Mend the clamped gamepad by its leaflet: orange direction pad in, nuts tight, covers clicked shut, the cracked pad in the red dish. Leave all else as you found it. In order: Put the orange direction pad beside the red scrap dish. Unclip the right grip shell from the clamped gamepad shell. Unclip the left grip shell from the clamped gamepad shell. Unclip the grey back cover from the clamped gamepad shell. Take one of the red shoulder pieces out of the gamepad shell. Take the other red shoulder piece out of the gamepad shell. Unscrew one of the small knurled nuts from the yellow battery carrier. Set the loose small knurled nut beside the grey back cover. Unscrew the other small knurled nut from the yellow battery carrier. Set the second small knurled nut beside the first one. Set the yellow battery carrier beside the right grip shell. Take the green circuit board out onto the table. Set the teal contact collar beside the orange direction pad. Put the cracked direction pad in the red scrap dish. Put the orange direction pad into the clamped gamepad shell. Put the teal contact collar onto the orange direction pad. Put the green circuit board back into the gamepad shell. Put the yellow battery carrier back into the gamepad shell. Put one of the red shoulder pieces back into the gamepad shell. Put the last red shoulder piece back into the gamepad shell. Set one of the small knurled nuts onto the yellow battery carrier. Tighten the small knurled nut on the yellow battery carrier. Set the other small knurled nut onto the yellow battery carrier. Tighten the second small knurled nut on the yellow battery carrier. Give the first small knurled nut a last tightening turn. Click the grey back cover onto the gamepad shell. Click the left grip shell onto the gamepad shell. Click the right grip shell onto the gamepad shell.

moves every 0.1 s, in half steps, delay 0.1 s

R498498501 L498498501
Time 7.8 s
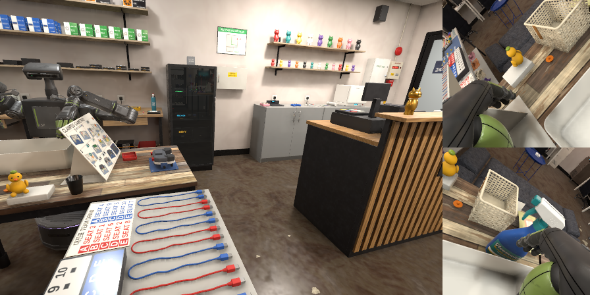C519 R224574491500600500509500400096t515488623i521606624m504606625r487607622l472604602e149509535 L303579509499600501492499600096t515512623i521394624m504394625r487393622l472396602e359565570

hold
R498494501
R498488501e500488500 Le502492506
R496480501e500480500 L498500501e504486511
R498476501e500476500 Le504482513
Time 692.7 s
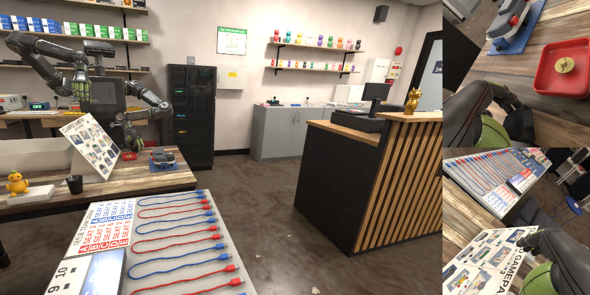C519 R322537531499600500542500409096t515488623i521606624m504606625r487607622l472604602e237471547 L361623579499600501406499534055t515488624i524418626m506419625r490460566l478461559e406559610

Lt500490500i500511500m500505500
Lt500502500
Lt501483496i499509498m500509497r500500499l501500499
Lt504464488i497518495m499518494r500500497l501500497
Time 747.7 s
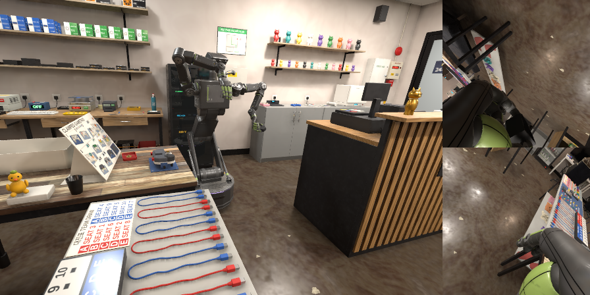C519 R511537624499600500540500408096t515488623i521606624m504606625r487607622l472604602e426471641 L597608700575526439564450558023t516479624i515428625m506455563r490457556l478458551e599522783

L485476444471486520500
L487476443472486518500
L485476444472486518500
L485474444471486520500
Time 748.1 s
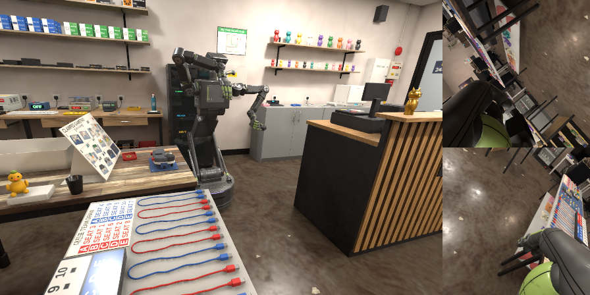C519 R511537624499600500540500408096t515488623i521606624m504606625r487607622l472604602e426471641 L595604688578524442563474573023t516479624i515428625m506455563r490457556l478458551e604528775

L485474444471486520500
L486478448474486517500
L492486469484492510500
hold
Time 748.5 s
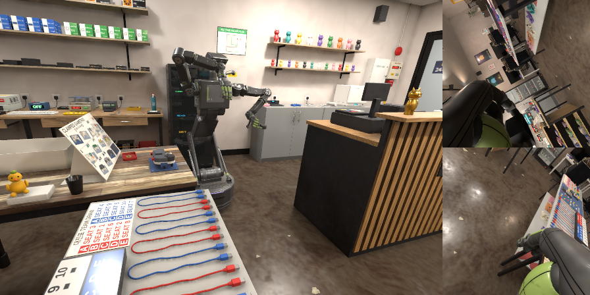C519 R511537624499600500540500408096t515488623i521606624m504606625r487607622l472604602e426471641 L592599676580524445557498582023t516479624i515428625m506455563r490457556l478458551e608536764

L498496501498500501500
hold
hold
hold
hold
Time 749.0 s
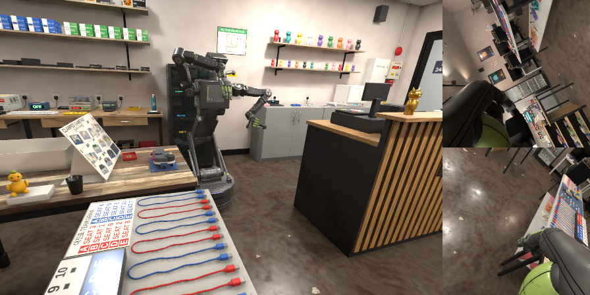C519 R511537624499600500540500408096t515488623i521606624m504606625r487607622l472604602e426471641 L592599676580523445557499582023t516479624i515428625m506455563r490457556l478458551e609537763

hold
L496498499
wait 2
L498498501
hold
B498497500
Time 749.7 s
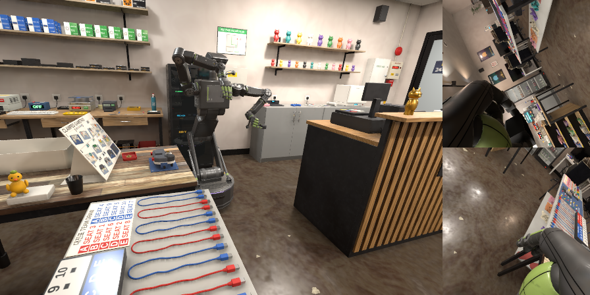C519 R511537624499600500540500408096t515488623i521606624m504606625r487607622l472604602e426471641 L592599676580523445557499582023t516479624i515428625m506455563r490457556l478458551e609537763

B490489500
B480478500
B471467500
B465460501
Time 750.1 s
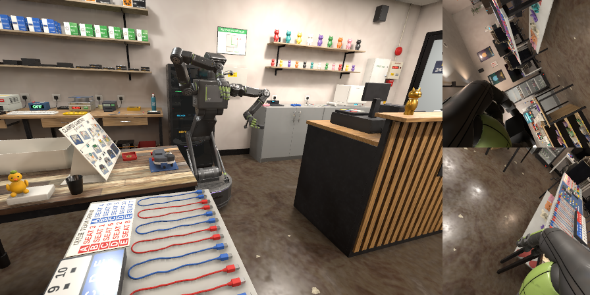C519 R504537626499600500540501409096t515488623i521606624m504606625r487607622l472604602e419471643 L585599678580524445557499582023t516479624i515428625m506455563r490457556l478458551e603537765

B463457501
B464459500
B469464500
B476473500
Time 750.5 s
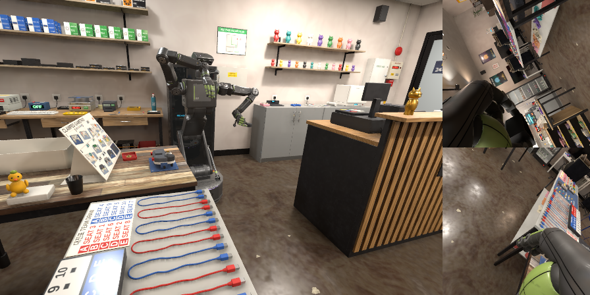C519 R479537634500600500540500409096t515488623i521606624m504606625r487607622l472604602e397471650 L560598686580523445557499582023t516479624i515428625m506455563r490457556l478458551e580537772

B486484500
B495494500
B500495500
B501490500
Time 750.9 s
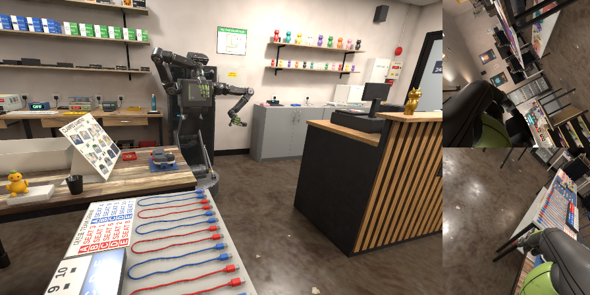C519 R471537637500600500540500409096t515488623i521606624m504606625r487607622l472604602e387471653 L553598689580523445556499583023t516479624i515428625m506455563r490457556l478458551e570537775

B501481501
B500473501
B499465500
B499459500
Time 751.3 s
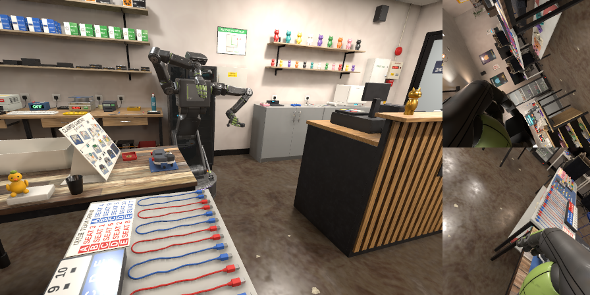C519 R464537633499600500541501409096t515488623i521606624m504606625r487607622l472604602e380471650 L546599685580523445557499582023t516479624i515428625m506455563r490457556l478458551e563537772

B500454500
B500450500
B500445500
B500440501
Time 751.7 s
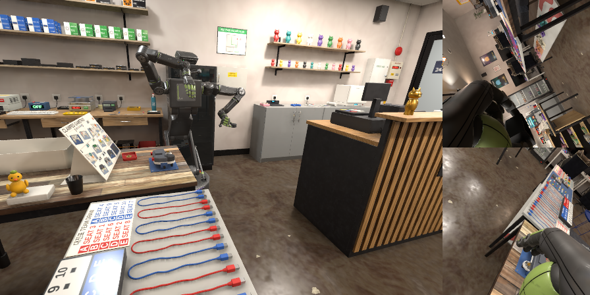C519 R445537625499600500541500409096t515488623i521606624m504606625r487607622l472604602e362471642 L526599677580523445556499583023t516479624i515428625m506455563r490457556l478458551e545537764

B501437501
B500434500
B500431500
B500429500
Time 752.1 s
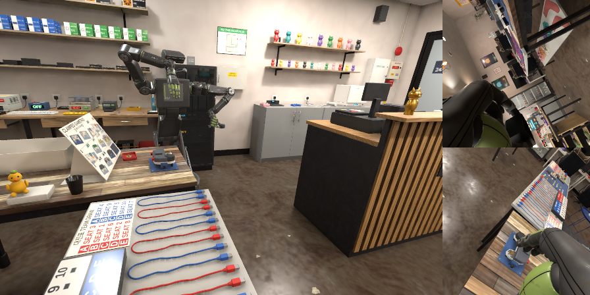C519 R420537613499600500541500409096t515488623i521606624m504606625r487607622l472604602e338471631 L501599665580523445556499583023t516479624i515428625m506455563r490457556l478458551e521537754

B500429501
Lt500485497 B500429501
B500430501
B500431500
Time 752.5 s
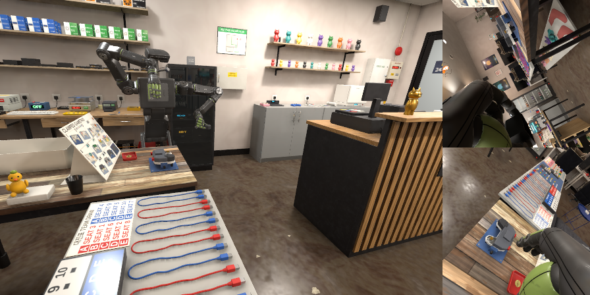C519 R391537601499600500541500409096t515488623i521606624m504606625r487607622l472604602e310471618 L472599653581523446556499583023t515479624i515428625m506455563r490457556l478458551e492537741

B500433500
B500436500
B500439500
B500443500
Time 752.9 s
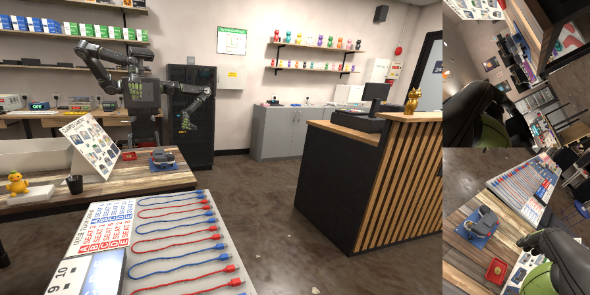C519 R365537589499600500541500409096t515488623i521606624m504606625r487607622l472604602e283471607 L446599642581523446556499583022t515479624i515428625m506455563r490457556l478458551e465537730

B500448501
B500454501
B500460500
B500466500
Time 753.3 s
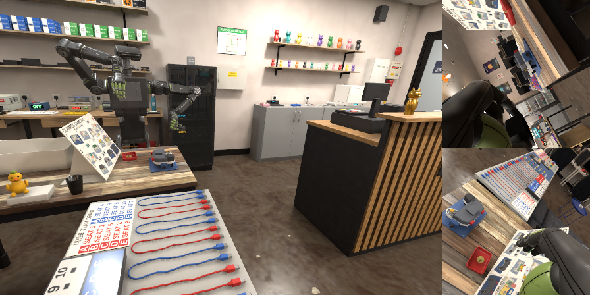C519 R345537580500600500541500409096t515488623i521606624m504606625r487607622l472604602e262471597 L426599633581523446556499583022t515479624i515428625m506455563r490457556l478458551e444537721

B500472500
B500479500
B500486500
B500493500
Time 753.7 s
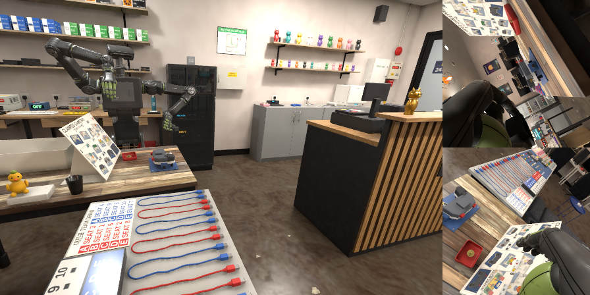C519 R335537576500600500541500409096t515488623i521606624m504606625r487607622l472604602e251471592 L416599628581523446556499583022t515479624i515428625m506455563r490457556l478458551e433537716

B504495500
B513490501
B524480502
B534471502
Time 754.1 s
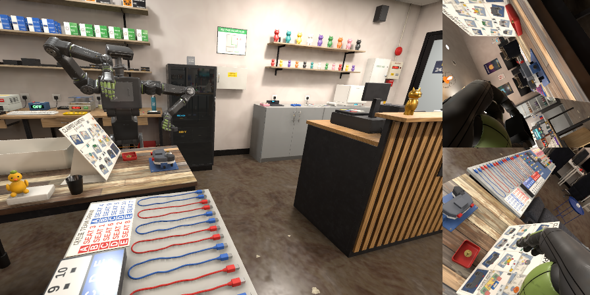C519 R334536573499600499541500409096t515488623i521606624m504606625r487607622l472604602e249471589 L415599625581523446556500583022t515479624i515428625m506455563r490457556l478458551e430537712

B541465501
B545462501
B545462502
B541465502
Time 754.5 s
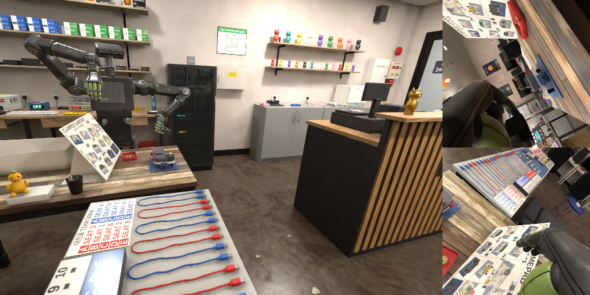C519 R326537548500600501542501409096t515488623i521606624m504606625r487607622l472604602e242471567 L407599601581523446556499583022t515479624i515428625m506455563r490457556l478458551e424537691

B533472502
B524480501
B513489501
hold
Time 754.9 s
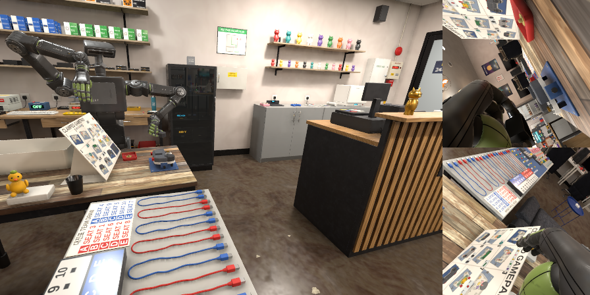C519 R322537531500600501542501409096t515488623i521606624m504606625r487607622l472604602e238471548 L403599585581523447555499584022t515479624i515428625m506455563r490457556l478458551e418537674

hold
hold
hold
hold
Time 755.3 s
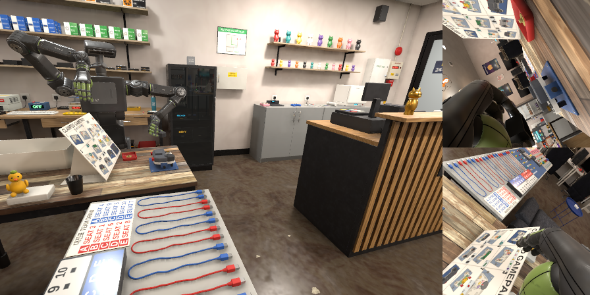C519 R323536533499600500542500409096t515488623i521606624m504606625r487607622l472604602e238471547 L403599587581523447555500584022t515479624i515428625m506455563r490457556l478458551e418537673

hold
L497498499
hold
hold
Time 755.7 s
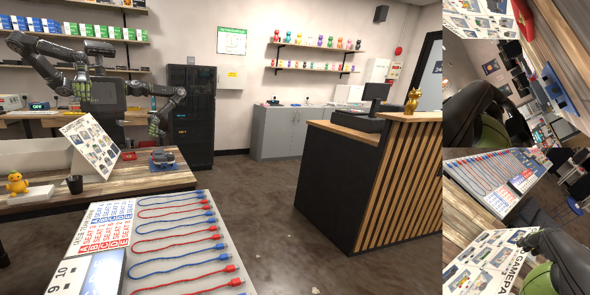C519 R323537532499600500542501409096t515488623i521606624m504606625r487607622l472604602e238471547 L403599585581523447555499584022t515479624i515428625m506455563r490457556l478458551e418537672

L500512500
L499530498500498500500t502485497
L499550498503498501500
L502562499503498501500
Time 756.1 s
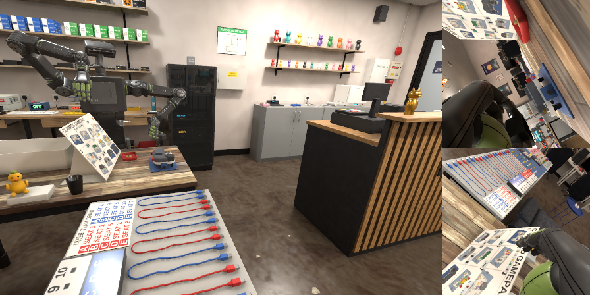C519 R323537532499600500542500409096t515488623i521606624m504606625r487607622l472604602e238471547 L404604585582523447554499584022t515479624i515428625m506455563r490457556l478458551e419539670

L502566499
L502564499502498499500
L500552500
L498540501
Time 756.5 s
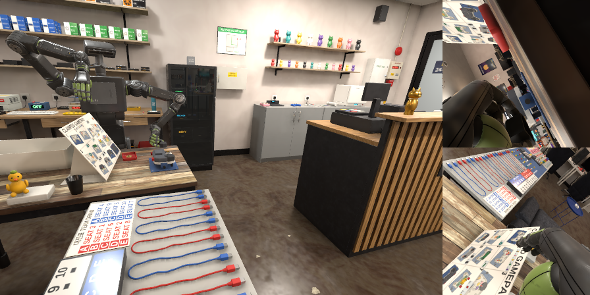C519 R323537532499600500542500409096t515488623i521606624m504606625r487607622l472604602e238471547 L405618585582524449553498585023t516479624i515428625m506455563r490457556l478458551e419547662

L496526501e499516479
L498516501
L498510501
L499508503
